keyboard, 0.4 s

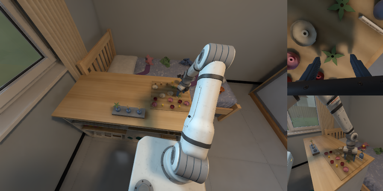R 343 713 574, 0 100 0, 86 0 51, 67. Base. Camera 757, 0 79 61, 100 0 0

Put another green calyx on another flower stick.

> a1 f20 q1 x40
